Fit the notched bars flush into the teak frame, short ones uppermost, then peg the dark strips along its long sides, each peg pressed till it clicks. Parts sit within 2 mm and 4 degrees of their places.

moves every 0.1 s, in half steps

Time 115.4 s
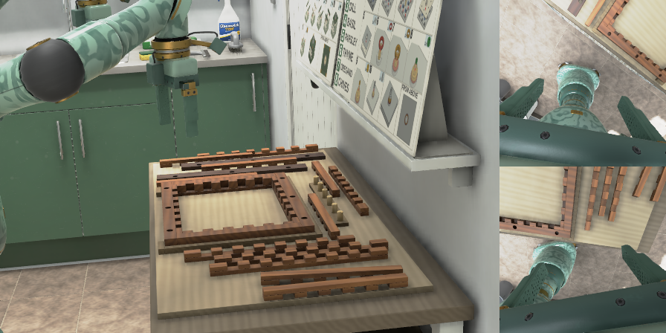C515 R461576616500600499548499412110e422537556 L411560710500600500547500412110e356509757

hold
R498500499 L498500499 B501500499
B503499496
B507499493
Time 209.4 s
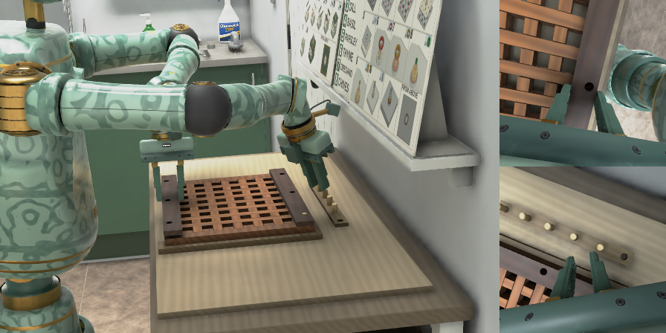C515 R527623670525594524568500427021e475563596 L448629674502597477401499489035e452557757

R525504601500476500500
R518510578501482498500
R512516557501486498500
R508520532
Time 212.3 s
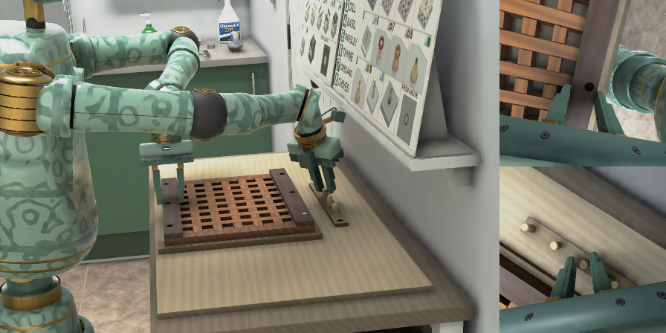C515 R532632689522594528579500438017e472571620 L448631674503597476401500489047e452558756

hold
hold
R498494499 L500494500
R498486499 L500486500
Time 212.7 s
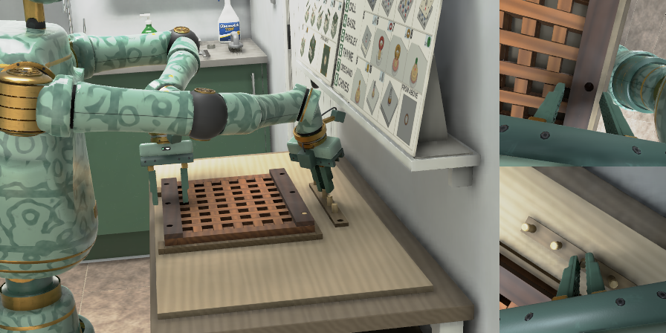C515 R532631689522594528579500438010e472571620 L448631674503597476401500489052e452558756

R498470499e507478492 L501474503500498500500
R496454499 L505464504
R487448494 L522464510500494500500
R472450488 L544470519498488499500
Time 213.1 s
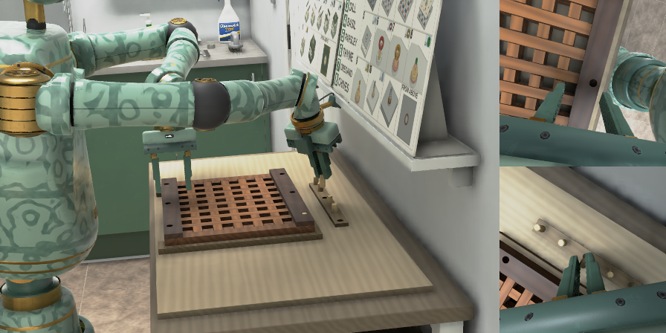C515 R530623688522594528579500438010e473566617 L451624676504597476401500486052e452554758

R455462478 L570480530498480499500
R436480470 L590488541496474499500
R431494468 L603494545496472499469
R438502473 L608498549496470499500
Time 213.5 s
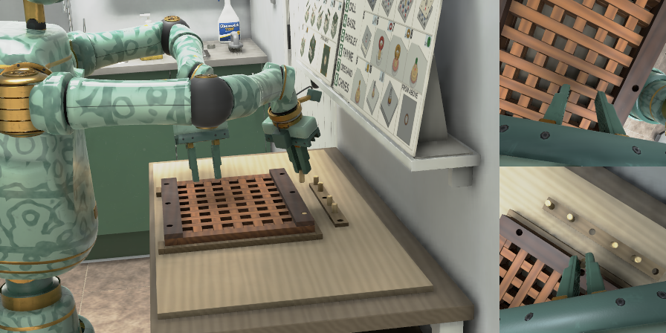C515 R517619682522593528579499438010e475561602 L471622684508596475405500468023e447553765

R458508481 L614498551497468497500
R480514491 L614500551497468497500
R492514497e501500498 L616500552497468497500
L614500551497468497500
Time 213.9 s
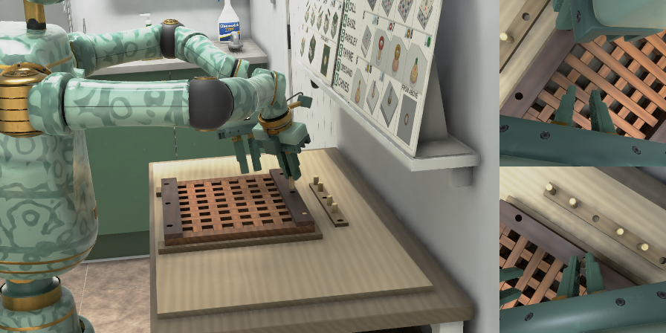C515 R513621680522594527579500438010e475561598 L495622696515596475415500447021e446555767

L612498550497468497500
L612498550497468495500
L609500547497470495500
L599506544497472495500
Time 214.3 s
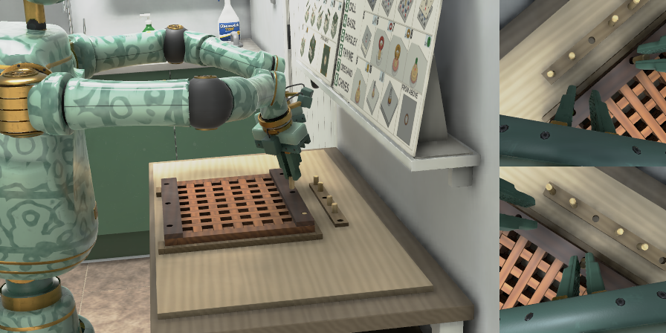C515 R513621680522594527579500438010e475561598 L518623706522595477429500430021e449558763

L583512536499476496500
L561522527499482496500
L539524515499490497500e513514475
L517524506501496498500
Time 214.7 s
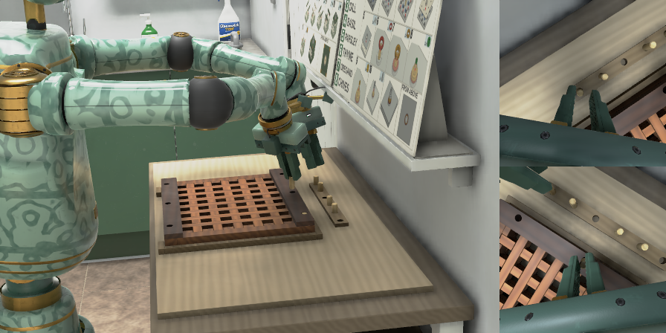C515 R513621681522594527579500438010e475561598 L529627712526594479437500422021e452562757

L504516499501498498500
hold
hold
L498500499
hold
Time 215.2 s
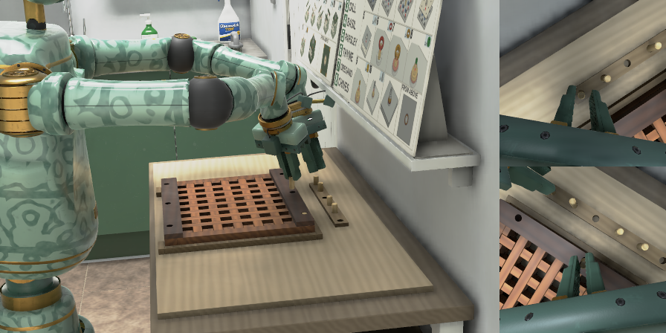C515 R513621680522594527579500438010e475561598 L529629712526594479438500422021e452563757

R500500500 L498502499
R500506500501498498500 L498506499
R498510499 L498514499
R498512499 L500522500
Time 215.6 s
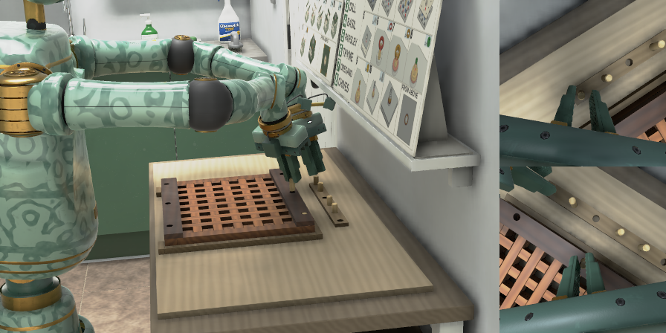C515 R513623680522593528579499439010e475562598 L529631712526594479438500422021e452564756

R498514499 L500520500
R500516500
R501516498 L498502499501500498479
R499514497
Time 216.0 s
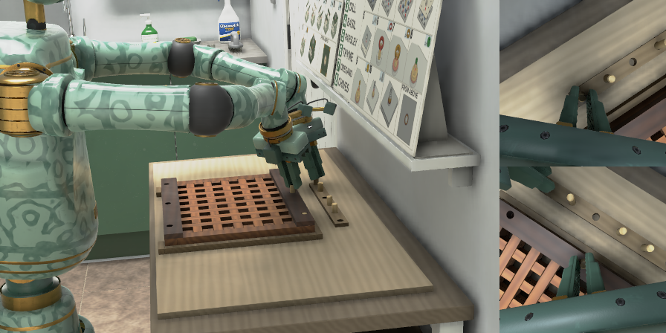C515 R514626680522593528579499439010e475564598 L529633712527594479438501422011e452565756

R498512499
R498512499
R500510500
hold
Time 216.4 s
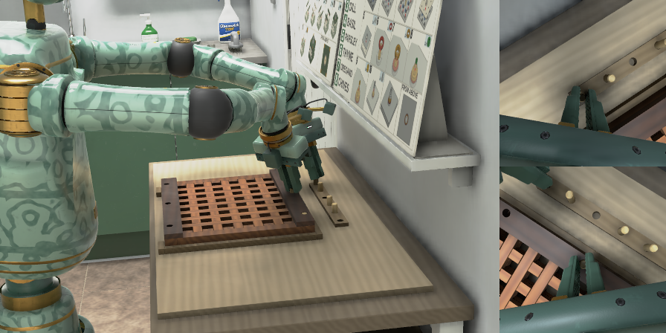C515 R514628680522593528579500439010e475565598 L529633712527594479438501422010e452565756

L500494500
L500488500
L498472499
L496456499
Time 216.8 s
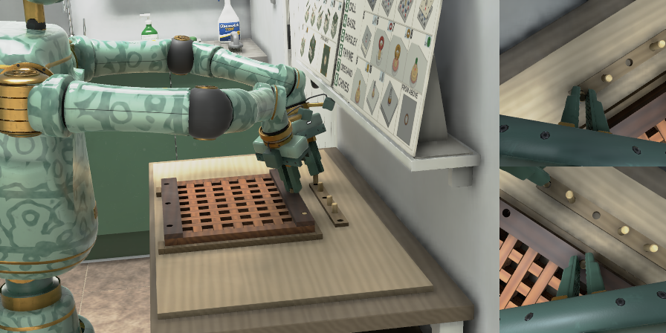C515 R514628680522593528579500439010e475565598 L529629712527594480438501422010e452564757

L487448500
L470452502
L450462504
L432480507
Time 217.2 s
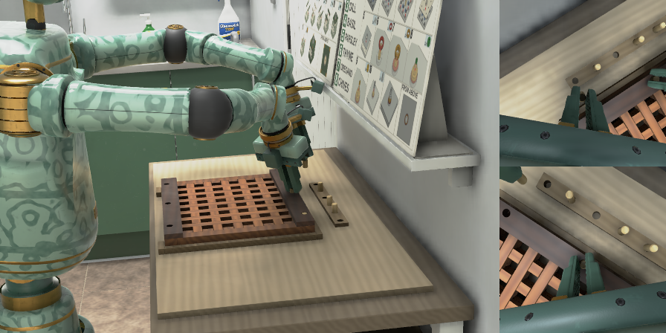C515 R514628680522593528579500439010e475565598 L522620712528594480438501422010e449558763

L427494505e466480550
L435502505e469484540
L456508504
L478514501
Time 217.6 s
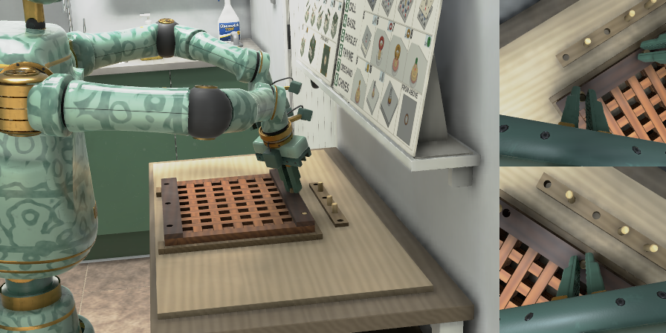C515 R514628680522593528579500439010e475565598 L510621713528594479438501422010e443555771

L492514499
L498506499
hold
L500500500
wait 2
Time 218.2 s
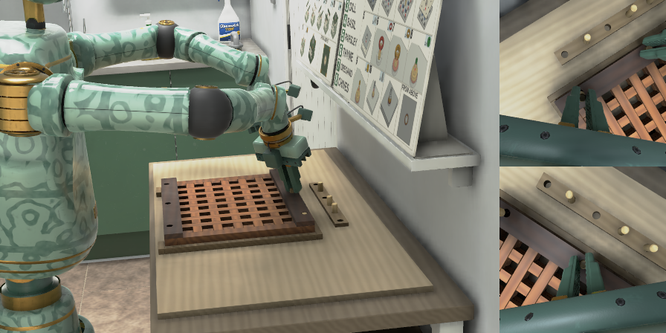C515 R514628680522593528579500439010e475565598 L510622713527594479438501422010e442556772

L500504500
L502508501
L502512501
L500514500
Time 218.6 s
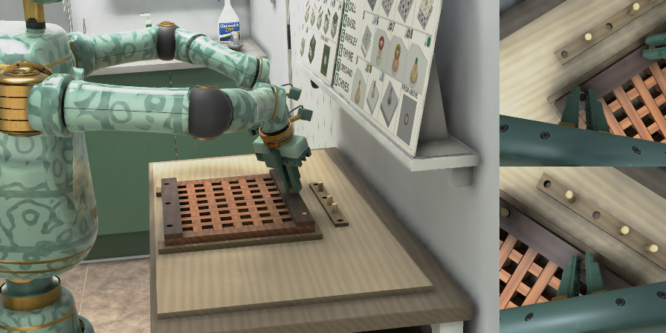C515 R514628680522593528579500439010e475565598 L510624713527594479438501422010e443557771

L500516500
L500516500
L500516500
L498514499
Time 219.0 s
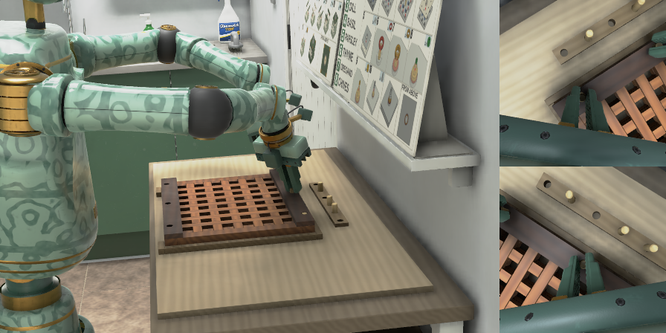C515 R514628680522593528579500439010e475565598 L510628713527594479438501422010e443559771

L498512499
L498512499
hold
hold
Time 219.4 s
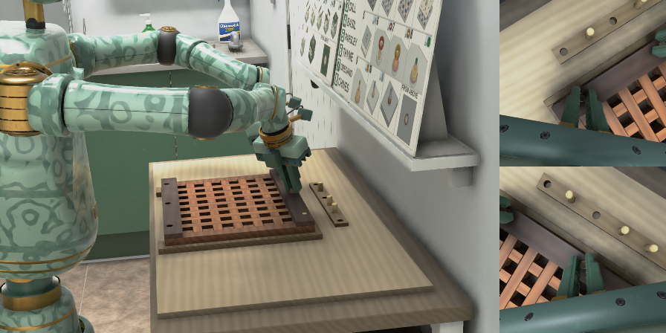C515 R514628680522593528579500439010e475565598 L510629713528594479438501422010e443560771

hold
R500504500500500500511 L500504500499500502511
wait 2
R498504499
R498496499 L498498499
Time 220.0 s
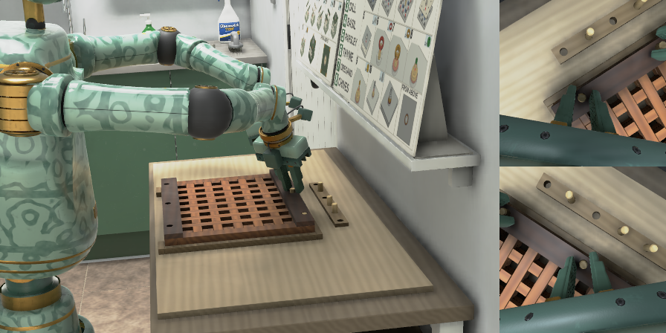C515 R514628680522593528579500439021e475565598 L510629713527594479438500422021e443560771

R498484499 L498486499
R508478496 L504478506
R516482489 L514480513
R519494487 L516494516
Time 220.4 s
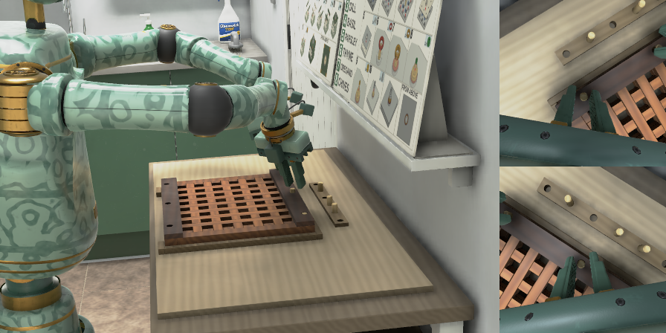C515 R515625679522593528579500439021e475564597 L511626714527594479438500422021e443558771

R515504492 L511506512
R504514499 L504514506
R500522500 L500520500
R498526499 L498524499
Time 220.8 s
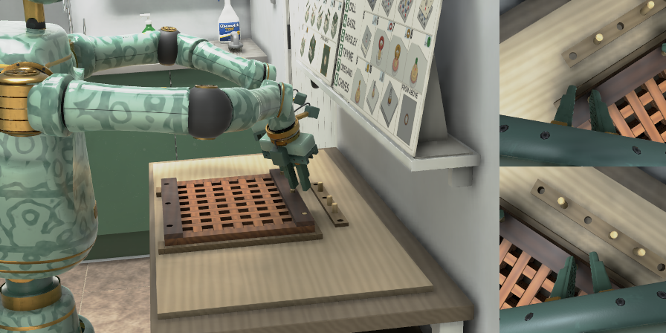C515 R517627679522593528579500439021e475565597 L513628716527594479438500422021e443560771

R498528499 L498528499
R500526500 L500528500
L500522500
hold
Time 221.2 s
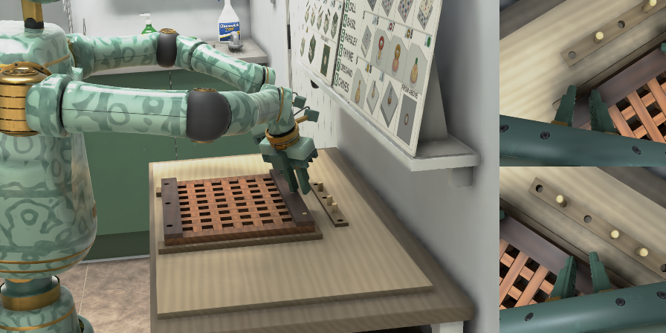C515 R517628679523593529579500439021e474567597 L513630716528594478438500422021e443561771

hold
R500512500 L500512500
R500504500 L500502500
R500488500 L500484500
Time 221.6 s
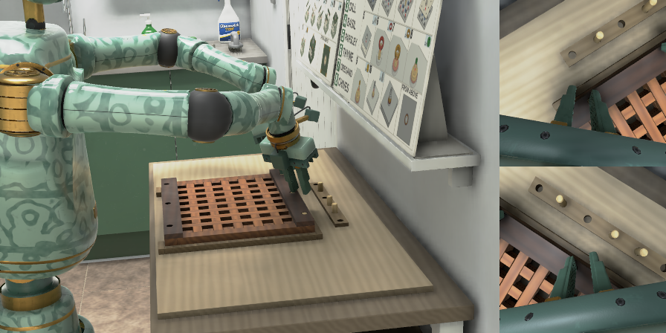C515 R517628678522593528579500439021e475566597 L513630716526594479438500422021e443561771

R503474499 L497464495
R516472497 L491456482
R534484494 L484466467
R553494495 L479484455e511476485
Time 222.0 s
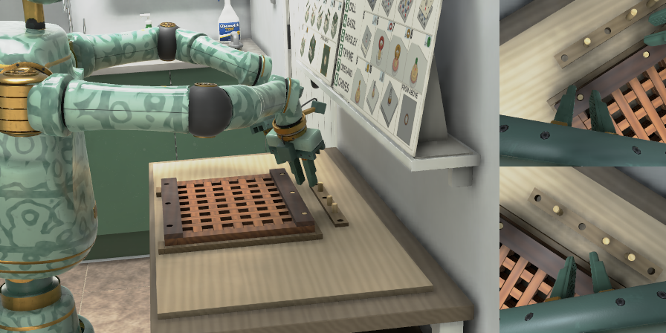C515 R522624678522593528579500439021e475565599 L511622711527594479438500422021e443557770

R561500493 L480494453e511486485
R553506493 L482498460e511496485
R540510494500502500500 L487500475e508498490
R522514497 L493500489
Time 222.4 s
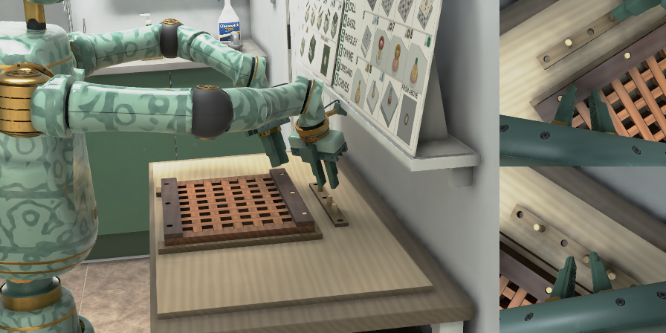C515 R533626677521594528579500439021e475567605 L508622704527594479438501422021e446555768

R508514501 L497500497
R502510501
hold
hold
hold
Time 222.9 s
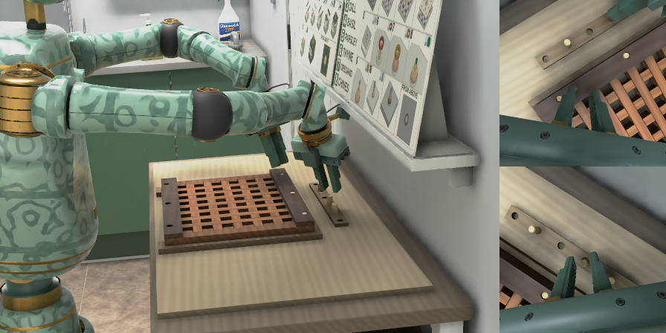C515 R533628677522594528579500439021e475568606 L508622704527594479438500422021e446555768

R499490497 L507500498
R499482491 L518500496
R501480471 L537500489
R504488451 L555500487
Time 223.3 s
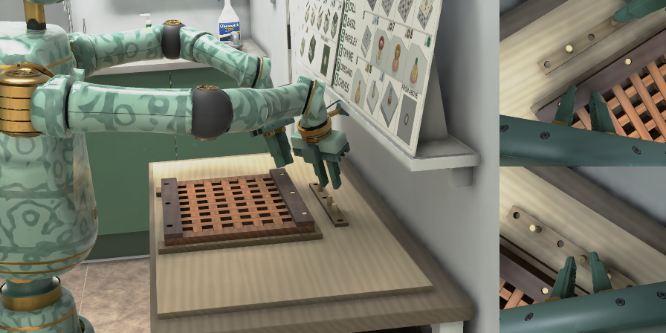C515 R533625674522594528579500439021e475567603 L512622703527594479438500422021e448555765

R506498445 L572502482
R505508449 L580506481
R502514469 L568516485
R499516489 L550526489501500498500
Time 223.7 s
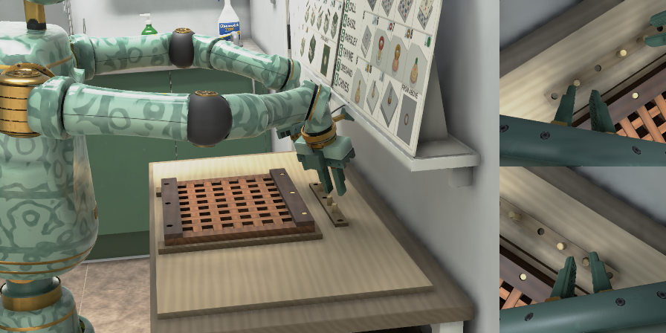C515 R535626665522593528579500439021e474568595 L527624700526594479438500422021e454560752

R498510499 L527526494
L509522499
L500512500
hold
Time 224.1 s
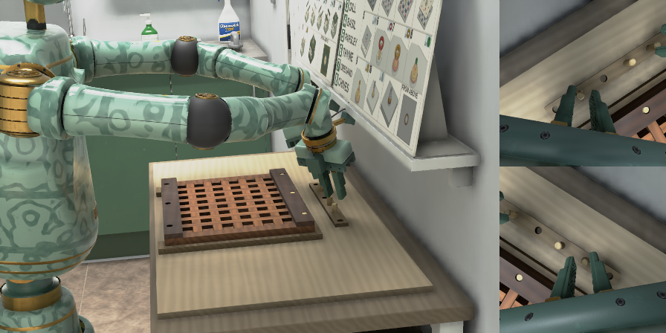C515 R535627665522594528579500439021e474568595 L531629699527594479438500422021e456563748

R500500500
Re499494502
hold
hold
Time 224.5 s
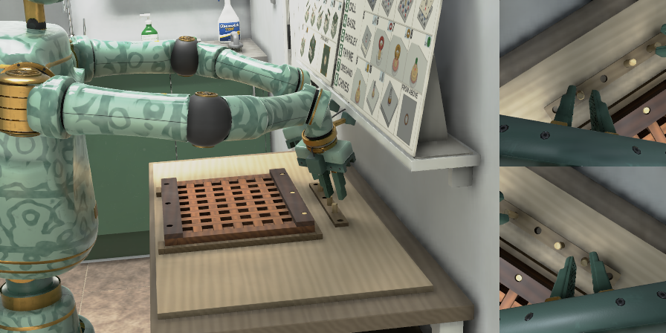C515 R535628664522594528579500439021e474568595 L531629699527594479438501422021e456563748

R498504499 L499504502
R498510499 L500510500
R500518500 L500518500
R500522500 L498522499
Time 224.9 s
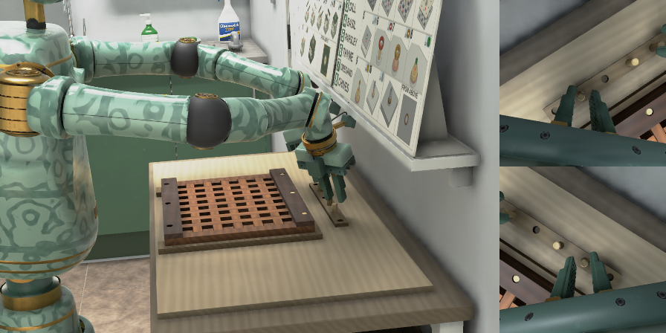C515 R535630664522594528579500439021e474569596 L531631699527594479438501422021e456565747

R498516499 L498516499
R498506499500500500479 L498506499500500500479
hold
hold
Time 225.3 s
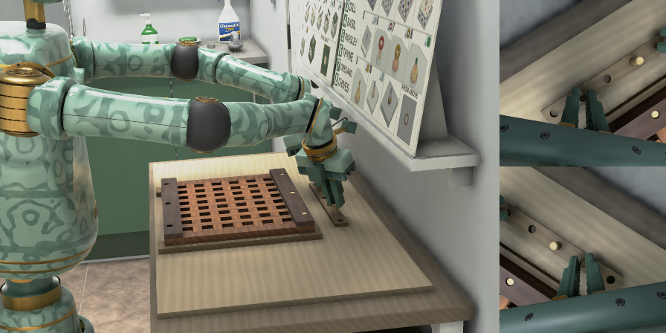C515 R535632664522594528579500438010e474570596 L531633699527594479438501422010e456566747

hold
R497498501 L500498500
R497490501 L500490500
R498478499 L498478499
R496460499 L494460500500502500500
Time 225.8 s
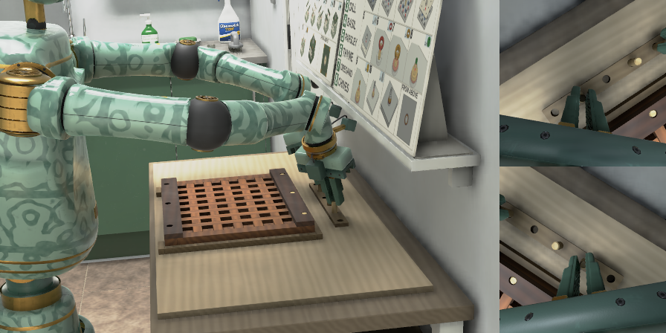C515 R535630665522594528579500439010e474569595 L531631699527594479438501422010e456565748

R487448500500498500500 L487448502500506500500
R463446504500496500500 L465446503500514500500e488462536
R437452506500492500500 L439452505500522500500
R409462507499488502500 L410464505500534500500
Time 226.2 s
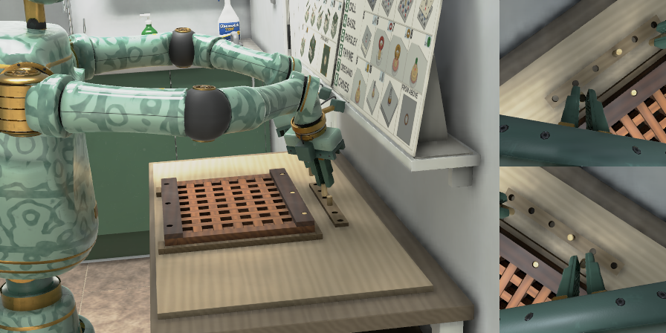C515 R528620665522593528581499441010e474563589 L524621700526594477431501428010e453558755

R391474512499486502500e492472455 L390474507499542502500
R380486512499484502500e492476461 L379486508499546502500
R375494513499482502500 L372492510501548503500
R373500512499484502500 L370498509501550503500
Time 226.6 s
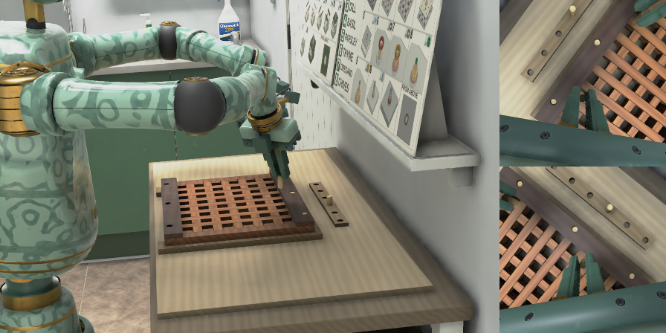C515 R504616667518594530587499450010e472559581 L500617701517594470412501453010e443556771

R373500512499484502500 L371500507499550502500
R375500513499484502500 L371502507499550502500
R375502513499482502500 L368500508501550503500e454498543
R373502512499482502500 L368500508501550503500e456496538
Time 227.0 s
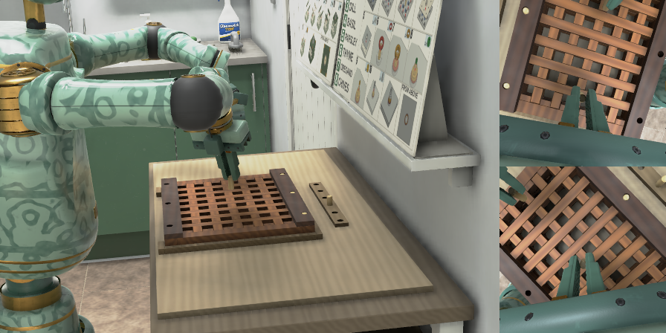C515 R478616669515594532592499460010e472557579 L473617702506594466401501487010e433557782

R378500511499484502500 L375500508501548503500
R386502512499486502500 L385504508499544502500
R397508512499486502500 L399508506499538502500
R419514508500488500500 L422512505501530503500
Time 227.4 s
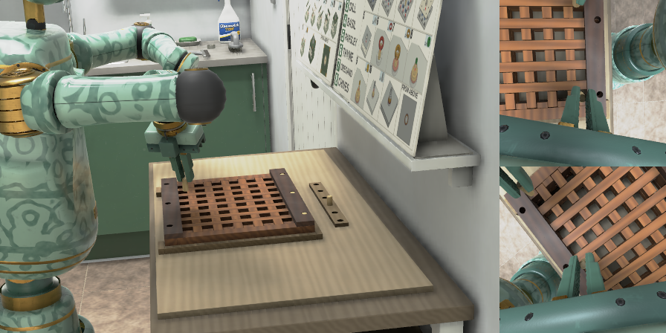C515 R454617671511594533595499470010e473555585 L450618704495594466402501518010e424558788

R443518506500492500500 L446518503501522503500
R470520502 L470520500499512502500
R489518502 L487520500
R496510501
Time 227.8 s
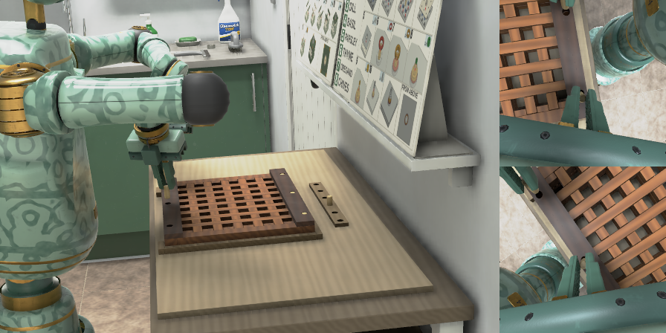C515 R447621672510594533596499473010e474558589 L442622704490594467404500528010e422560789

R498504499 L498504499
hold
hold
R500502500 L500504500
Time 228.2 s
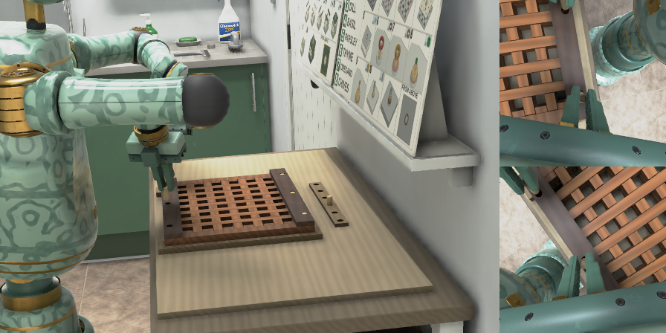C515 R446621672510594533596500473010e474558590 L442622704490594467404500528010e422561789

R502508501 L501508498
R502512501 L499512497
R500514500 L498514499
R498514499 L499516502
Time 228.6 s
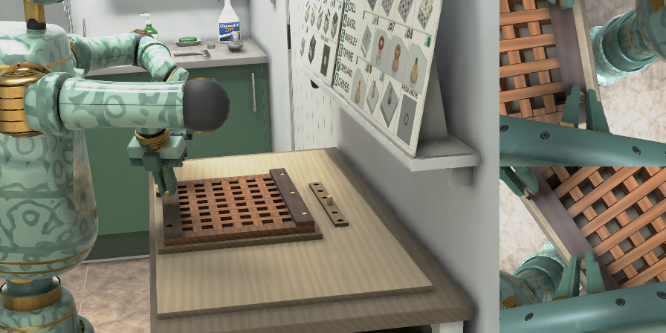C515 R447624672510594533596500473010e474560589 L442625704490594467404500528010e423562789

R498516499 L499516502
R500516500 L500514500
R500514500 L500514500
R500514500 L500514500
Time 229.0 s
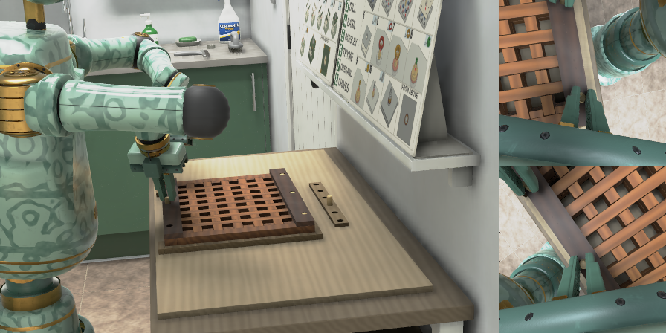C515 R447627672510594533596500473010e474563590 L442628704490594467404500528010e422564789

R500512500 L500512500
R500510500
hold
L500504500
hold
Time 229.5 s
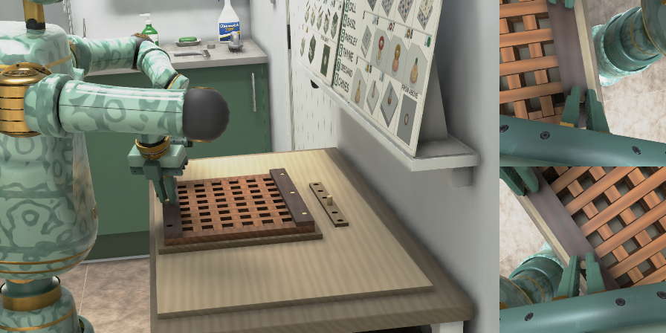C515 R447628672510594534596500473010e474564590 L442629704490594467404500528010e422565789

R500504500500500500511 L500504500500500500511
hold
hold
hold
R498500499 L500502500
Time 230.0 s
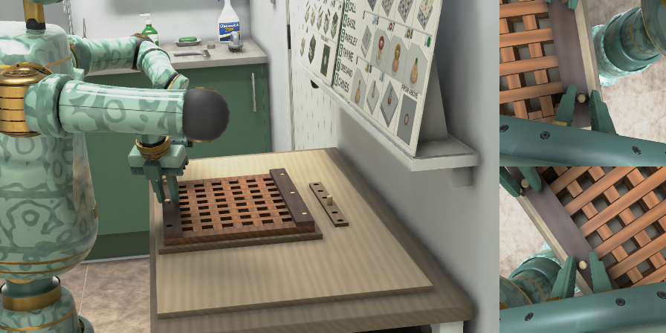C515 R447628672510594534596499473021e474565589 L442629704490594467404500528021e422565789

R498490499 L500492500
R500480500 L503480499
R511478498 L513478494
R523488493 L520488490
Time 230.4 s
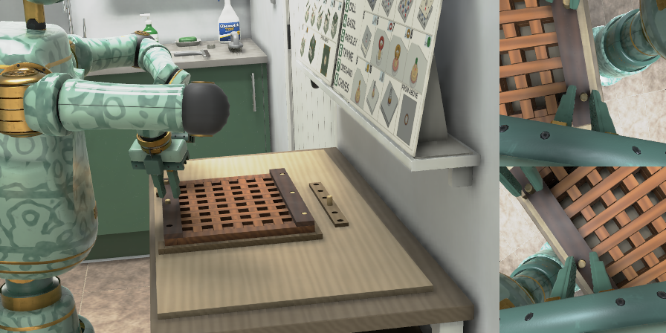C515 R448625672510594533596499473021e474562589 L444626703490594467404500527021e423563788

R521500494 L518500491
R510510497 L510508495
R501518498 L502518501
R500524500 L497526501
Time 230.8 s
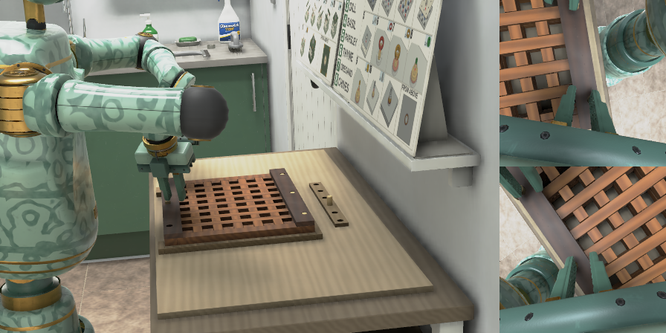C515 R450627671510594534596500474021e474563587 L446628703490594467404500528021e425564787

R500526500 L498526499
R500528500 L500528500
L499522502
hold
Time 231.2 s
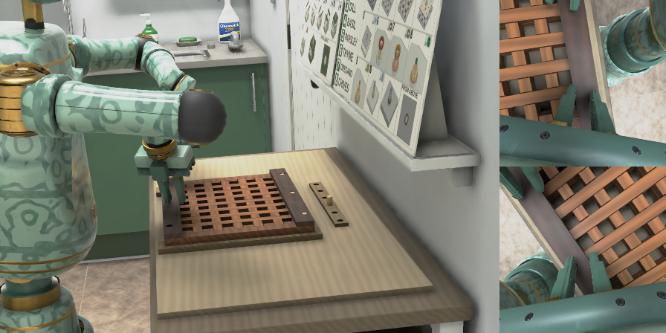C515 R450628671510593534596499473021e473565586 L446629703490594467404500527021e425565787

hold
R500510500 L497512501
R500498500 L497502501
R504482499 L497480501
R510466501 L499454502501502498539
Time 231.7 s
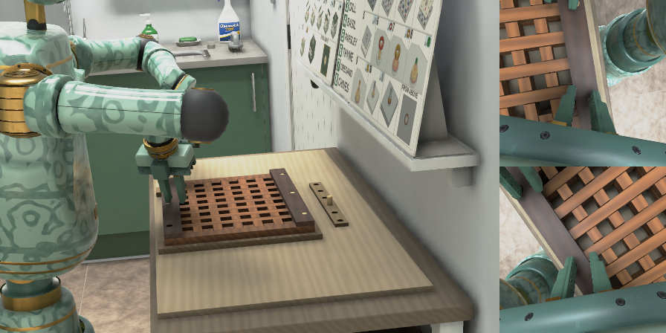C515 R451627671509594534596500473021e474563586 L446628703490594467404499528021e425565787

R531464502500504500500 L503428510
R558476503500508500500 L510420520500500500500
R589488505500512500500 L521430539
R612494506500516500500 L530448555
